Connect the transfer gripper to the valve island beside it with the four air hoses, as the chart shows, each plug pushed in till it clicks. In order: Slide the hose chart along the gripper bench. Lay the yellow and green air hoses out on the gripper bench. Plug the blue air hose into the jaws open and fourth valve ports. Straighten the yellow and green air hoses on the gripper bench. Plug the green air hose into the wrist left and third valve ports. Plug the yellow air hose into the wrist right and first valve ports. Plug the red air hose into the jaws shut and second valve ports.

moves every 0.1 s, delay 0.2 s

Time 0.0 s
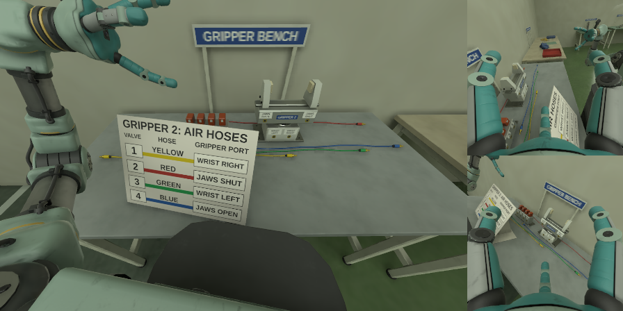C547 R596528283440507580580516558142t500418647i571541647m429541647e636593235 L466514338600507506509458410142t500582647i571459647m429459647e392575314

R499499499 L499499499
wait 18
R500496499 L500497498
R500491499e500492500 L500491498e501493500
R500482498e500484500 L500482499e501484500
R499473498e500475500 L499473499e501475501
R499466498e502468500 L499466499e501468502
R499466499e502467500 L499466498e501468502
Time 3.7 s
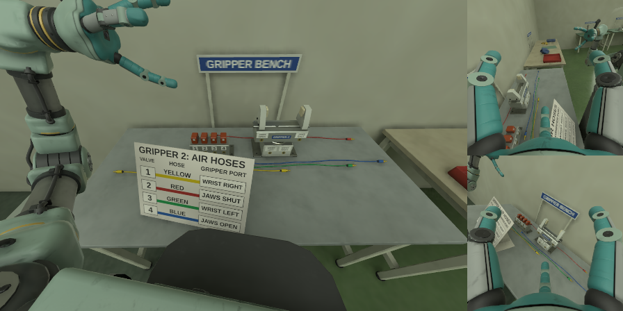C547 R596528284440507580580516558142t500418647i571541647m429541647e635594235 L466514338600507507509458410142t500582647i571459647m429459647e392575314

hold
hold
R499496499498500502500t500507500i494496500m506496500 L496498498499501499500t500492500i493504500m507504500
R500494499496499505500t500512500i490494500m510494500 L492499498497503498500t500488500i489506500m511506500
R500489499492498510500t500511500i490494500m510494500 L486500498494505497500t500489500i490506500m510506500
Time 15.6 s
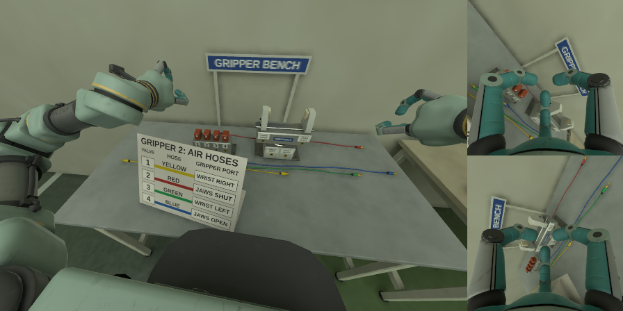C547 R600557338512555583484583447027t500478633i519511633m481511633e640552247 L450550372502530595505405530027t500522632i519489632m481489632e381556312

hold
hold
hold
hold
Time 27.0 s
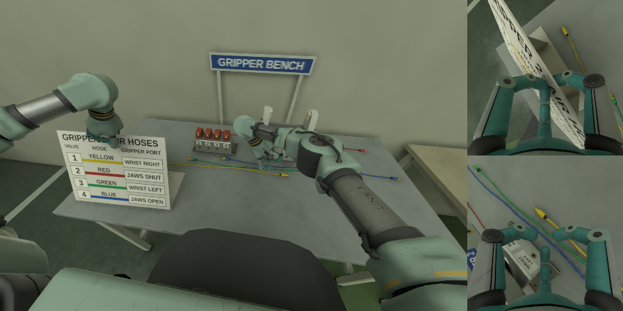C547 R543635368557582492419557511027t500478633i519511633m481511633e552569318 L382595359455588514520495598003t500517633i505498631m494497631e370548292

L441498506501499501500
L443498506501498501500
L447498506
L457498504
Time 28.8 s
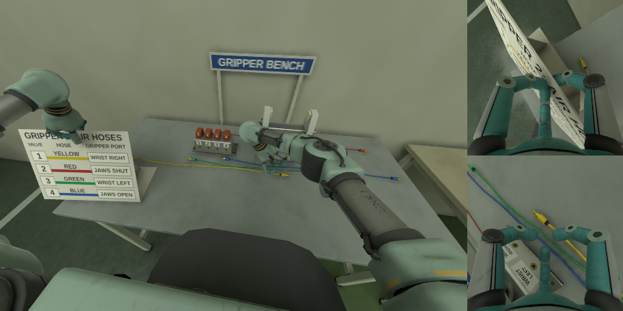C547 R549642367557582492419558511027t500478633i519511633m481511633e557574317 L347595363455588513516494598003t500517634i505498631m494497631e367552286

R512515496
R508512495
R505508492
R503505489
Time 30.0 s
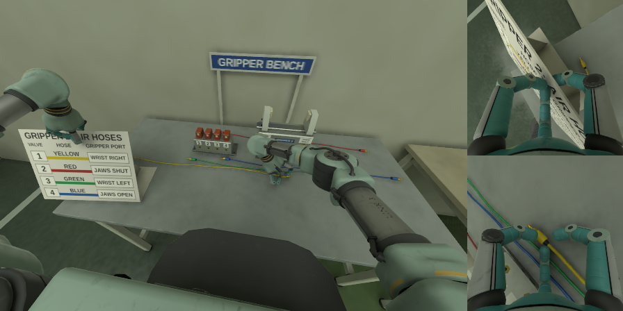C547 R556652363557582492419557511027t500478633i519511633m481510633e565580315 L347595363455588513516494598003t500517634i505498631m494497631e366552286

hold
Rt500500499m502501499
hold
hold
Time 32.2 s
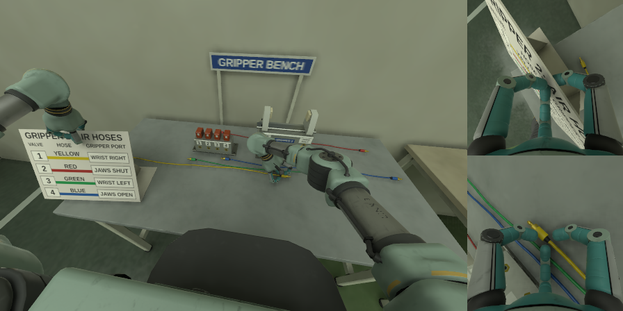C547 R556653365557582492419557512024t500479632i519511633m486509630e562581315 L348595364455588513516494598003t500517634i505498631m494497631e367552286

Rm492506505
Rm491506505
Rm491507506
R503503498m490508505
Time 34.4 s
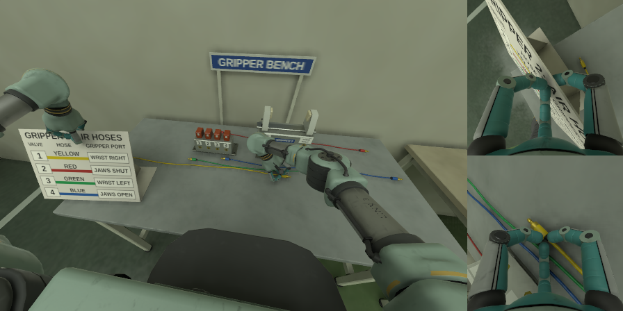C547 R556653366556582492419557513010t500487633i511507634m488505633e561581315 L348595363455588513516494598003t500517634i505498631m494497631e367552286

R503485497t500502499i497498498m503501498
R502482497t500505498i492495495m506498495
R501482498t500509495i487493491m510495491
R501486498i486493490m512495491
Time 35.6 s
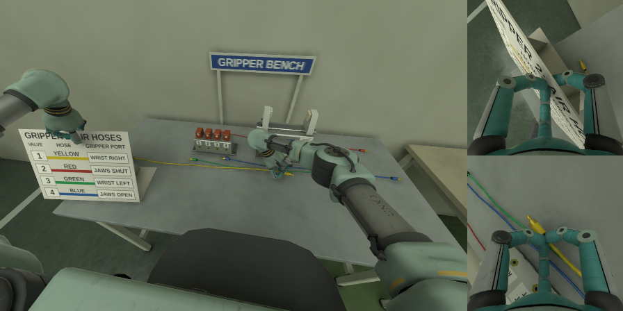C547 R557648365557582491419557512002t500492629i509503633m492502632e564577316 L347595363455588513516494598003t500517634i505498631m494497631e366552286

Lt500491494i490507492m510505493
Rt500505498i487495490 Lt500496498i496503498m504502498
Lt500501500i501500500m499500500
Lt500502500i502499500m498499500
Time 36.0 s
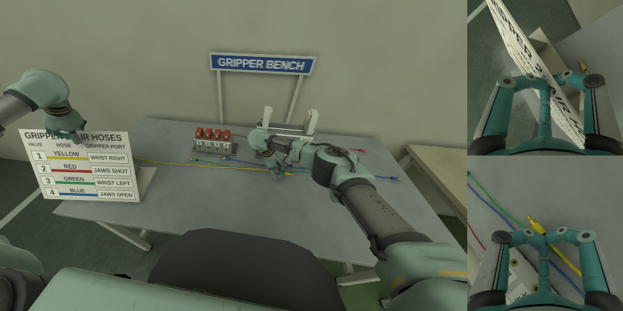C547 R557648365557582491419557512002t500492630i509503633m492502632e564577316 L347595363455588513516494598003t500517634i505498631m494497631e366552286

Rt500505497 Lt500503499i503498500m497498500
Rm514494490 Lt500504499i503497500m497498500
Lt500509499i512492501m489493501
Lt500506499i512493501
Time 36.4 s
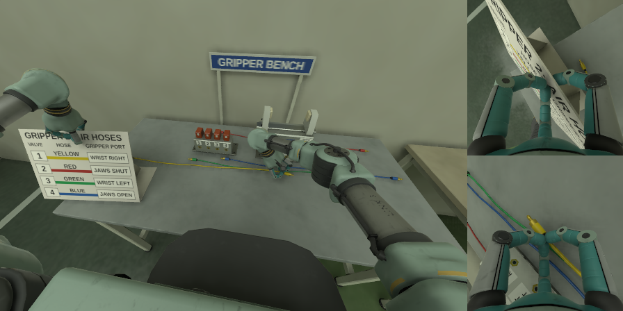C547 R557648365557582491419557512002t500492630i509503633m492502632e564577316 L347595363455588513517494598008t500520634i507497632m492496631e366552285

R501498498 Lt500501499m491495501
Lt500497499i505497500
Lm498499500
Lt500498500
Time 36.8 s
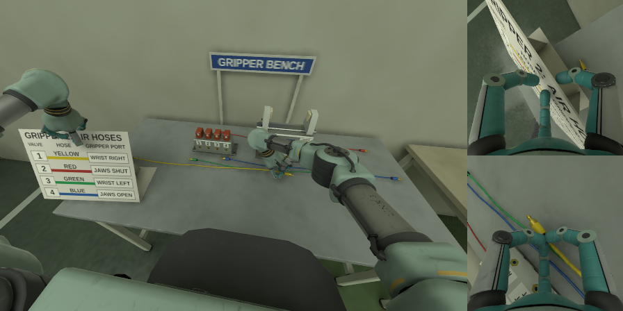C547 R557648365557582492419557512002t500492630i509503633m492502633e564577316 L347595363455588513517494598029t500526633i518490633m482490632e366552285

hold
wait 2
L501493498
L501487499
L502474499t500497499i497502499m503502499
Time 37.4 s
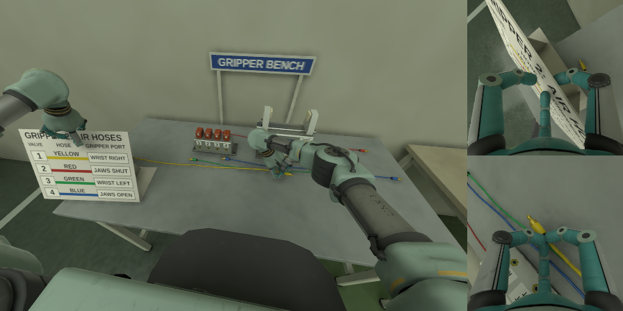C547 R557648365557582491419557512002t500492630i509503633m492502633e564577316 L347595363455588513517494598029t500523633i520489632m480489632e366552285

R502498497 L503461499501499500500t500494497i492504496m508504496
R508498495 L509454499502496500500t500491495i488507493m512507493
R516498491 L517454500504493500500t500500501i501499501m499499501
R528498487 L530464503507488500500
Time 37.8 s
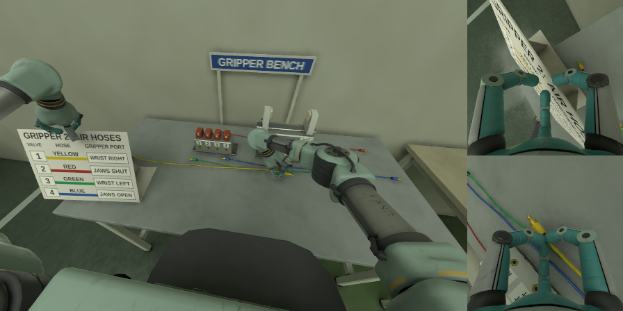C547 R557648365557582491419557512002t500492630i509503633m492502633e564577315 L348588363455588513516493598021t500519631i515491630m485491631e367550286

R537498483500501500500 L541474505509484500500t500505503
R544497481 L548484506511481499500m496498502
R546497479 L551488507512479499500
R547497478 L552490507512479498500e516483520
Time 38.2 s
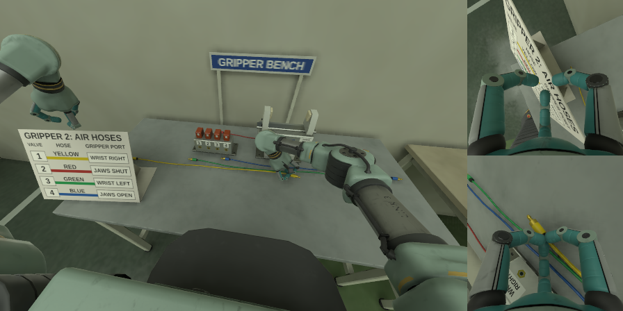C547 R565647361557582491419557513002t500492630i509503633m492502633e573577314 L357577365453587514503486599025t500521633i517490632m483490632e369546290

R547498478500501500500 L552491507512478498500e519482523
R548498478 L552490506512478498500
R548498478500502500500 L552491506513478499500
R548498478 L553491506513478499500
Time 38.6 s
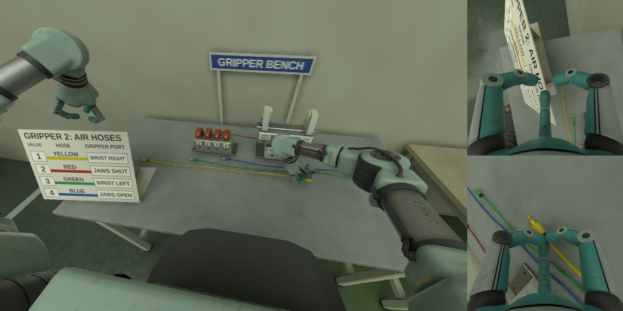C547 R580647355557582491419557513002t500492630i509503633m492502633e588575310 L372574368451586515480473594026t500521632i518489632m482489633e373541295

R547498478 L553493507513478499500
R544498480499501500500 L551499506512479498500
R538498483 L549509506511480498500
R529498487 L545525506511481498500
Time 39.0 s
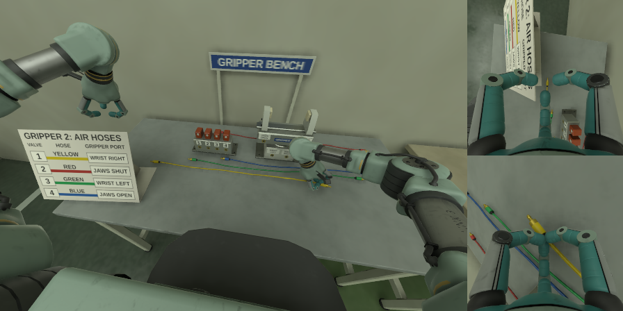C547 R595647349557582490419557514002t500492630i509503633m492502633e602574303 L389572371449585515459461582026t500521632i518489632m482489633e380534303

R521498490 L542540506510482499500
R515498492 L540552506510483499500
R513498493 L539557505510483499500
R511498494 L540559505510484498500
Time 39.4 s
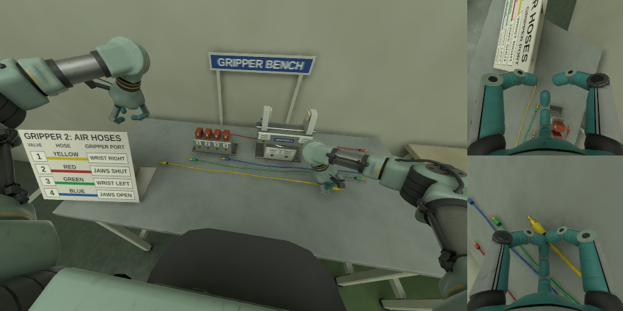C547 R604647345556582489419557514002t500492630i509503633m492502633e609573298 L403580373447584513442452566026t500521632i518489632m482489633e387532310

R511498494 L539559504510484498500
R511498494 L539559505509484498500
R511498494 L539559505509484498500
R511498494 L539560505509484499500
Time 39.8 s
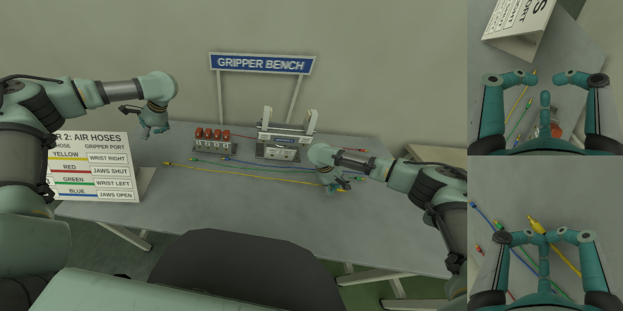C547 R608646343557582489419558514002t500492630i509503633m492502633e612573295 L415599376445583513431447549026t500521632i518489632m482489633e396538318

R511499494 L539560505510484499500
R510499494 L538558505510485499500
R510498494 L536554504509486499500
R508498495501501500500 L529544503508488499500
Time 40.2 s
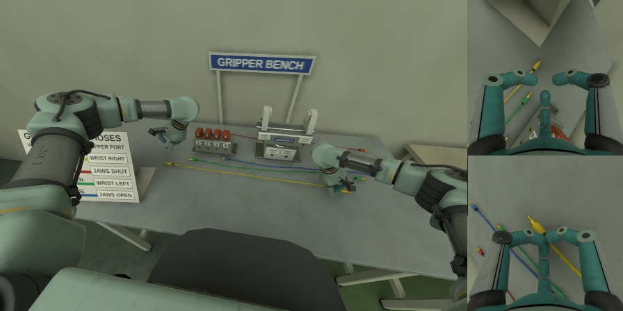C547 R611646342556582489419557514002t500492630i509503633m492502633e615573293 L428619378444582510423444530026t500521632i518489632m482489633e408548326

R506498496 L522533502506491499500
L512519501
R501498498500500500500 L506509499
L502502499501499499500
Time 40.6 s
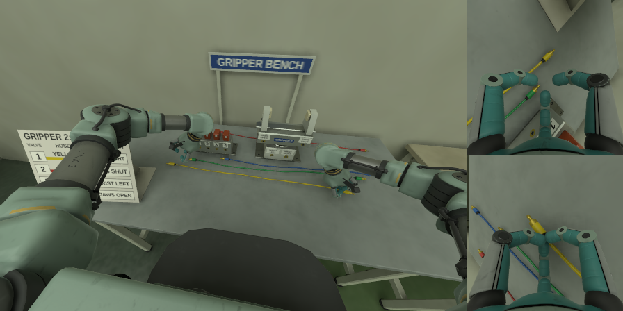C547 R614646341556582489419557515002t500492630i509503633m492502633e617572291 L437634379443581510420442515026t500521632i518489632m482489633e419558330

hold
hold
hold
hold
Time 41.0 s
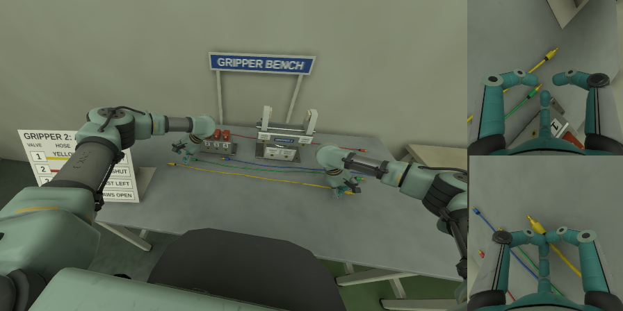C547 R614646341556582489419557515002t500492630i509503633m492502633e617572291 L438635380443582510419443513026t500521632i518489632m482489633e421560331

hold
R498498500 L498498499
hold
L498498499
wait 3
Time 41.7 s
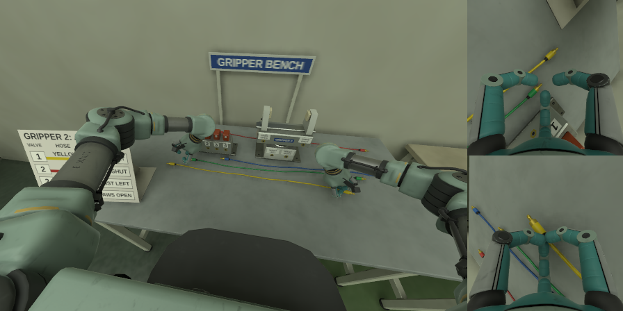C547 R614646341556582489419557515002t500492630i509503633m492502633e617572291 L437635380443582510419443513026t500521632i518489632m482489633e421560331

L493504499
L487511500500499500500
L477521501
L470528502500498500500
L466532502500498500500
L467532503500498500500
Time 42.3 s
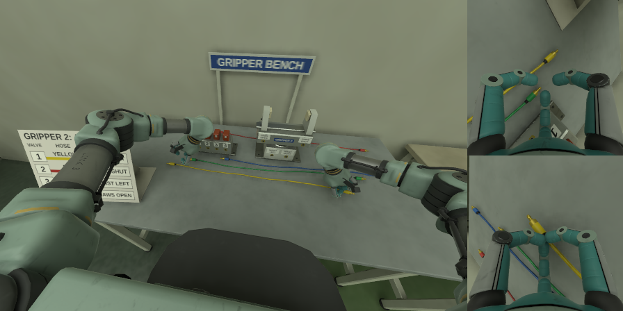C547 R614646341556582489419557515002t500492630i509503633m492502633e617572291 L434638380443582509419443513026t500521632i518489632m482489633e420562330

L475528502500498500500
L483523501
R500499499 L491516499
L496511499
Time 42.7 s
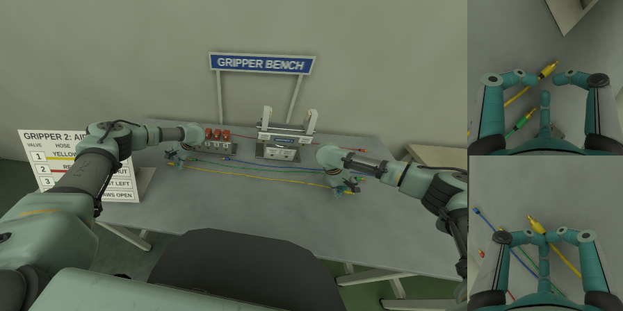C547 R614646341556582489419557515002t500492630i509503633m492502633e617572291 L424649381443582507419443511026t500521632i518489632m482489633e417569328

L498506499
hold
hold
Lt500495500i497502500m503501500
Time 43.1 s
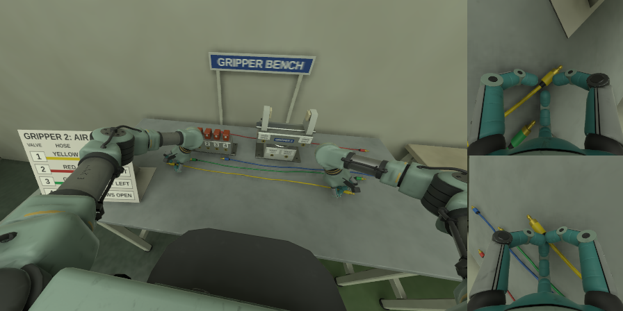C547 R614646341556582489419557515002t500492630i509503633m492502633e617572291 L422653381443582507419443511026t500521632i518489632m482490632e417572327

Li496502500m504502500
Lt500495500m504502500
L499500498t500496500i496502500m504502500
Lt500501500i496502500m504502500
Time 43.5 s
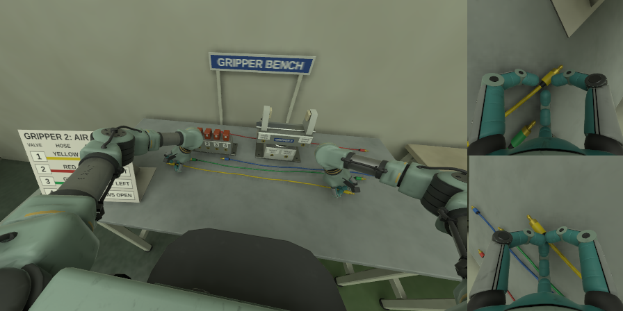C547 R614646341556582489419557515002t500492630i509503633m492502633e617573292 L422654382443582507419443510021t500518632i517491632m483491632e417573327

Li496502500m504502500
Li496502500m504502500
Li496502500m504502500
Li496502500m504502500
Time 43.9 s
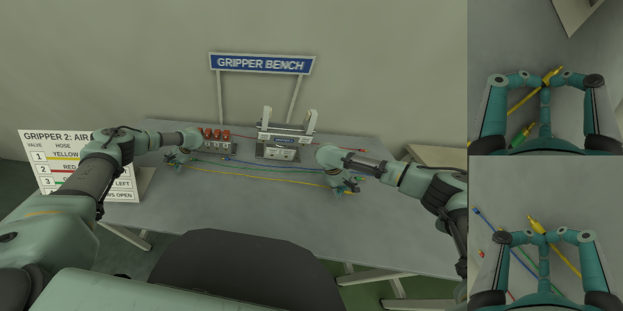C547 R614646341556582489419557515002t500492630i509503633m492502633e617573292 L422654381443582507419443510014t500517632i512493632m488493632e417573327

Lt500499500i498501499m502501499
Lt500495498i495502496m505502496
L499500499
hold
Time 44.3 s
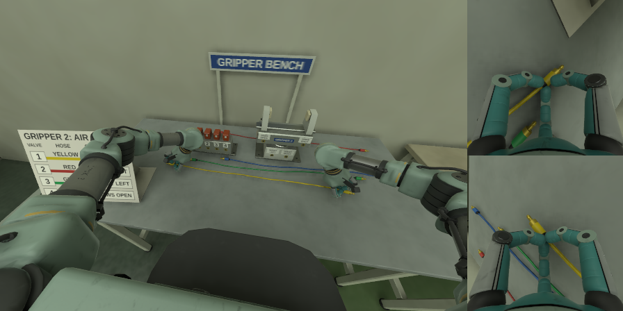C547 R614646341556582489419557515002t500492630i509503633m492502633e617573292 L422654381443582507419443511011t500517632i510495633m490495633e417573327

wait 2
Lm505502497
hold
L499496498
L499492498
L499486499
L500481499i494503497m506502497
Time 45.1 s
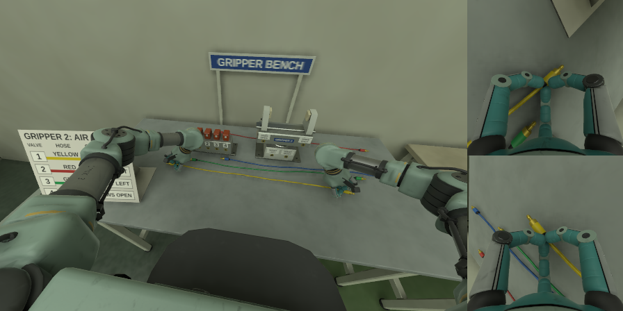C547 R614646341556582489419557515002t500492630i509503633m492502633e617573292 L422654381443582507419442511008t500514630i510495632m490495632e417573327

L500481499t500498500i493503496m507503496
L500484498t500498499m507503495
Lt500497499i491504494m508504494
Lt500496499m509504494
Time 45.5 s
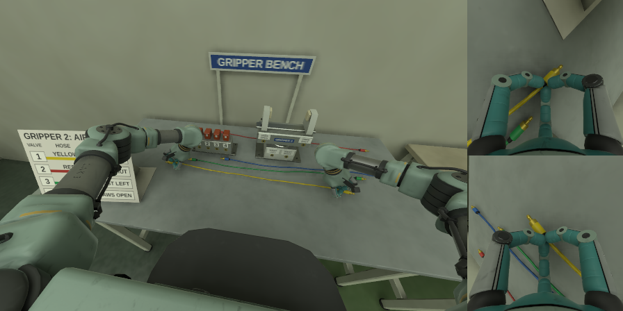C547 R614646341556582489419557515002t500492630i509503633m492502633e617572291 L422649381443582507419443510007t500513630i510495633m490495633e415570327

Lt500496499i490505493m510505493
L500498499i489505492m511505492
Lt500496498i488506491m512506491
Lt500495498i487506491m513506491
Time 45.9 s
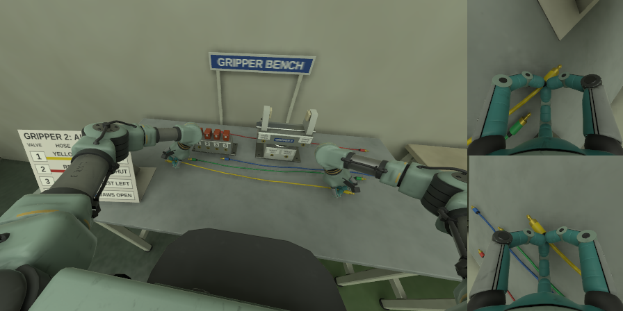C547 R614646341556582489419557515002t500492630i509503633m492502633e617572291 L422647381443582507419443511006t500511630i510495633m490496633e415568327

Lt500495497i487507490m513507490
Lt500496499i486505490m514505490
Li486505490m514505490
hold
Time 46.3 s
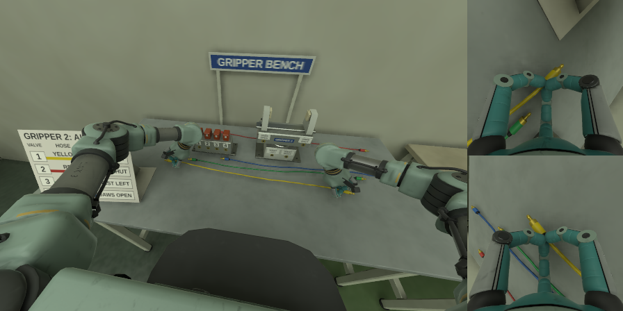C547 R614646341556582489419557515002t500492630i509503633m492502633e617572291 L422647381443582507419443510003t500508628i509497633m490498633e415568327

hold
Lt500497499
hold
R500498495 L499498493
R499498488 L498498485
R499498477500499500500 L497498471
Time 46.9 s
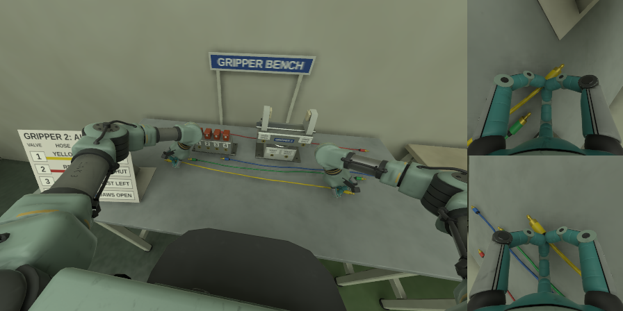C547 R614646341556582489419557515002t500492630i509503633m492502633e617572291 L422647381443582507419443510002t500508629i509498633m491498633e415568327

R498498465 L495498456
R498498457 L495497444
R498498451500499500500 L494497437
R498499450500499500500 L494497434
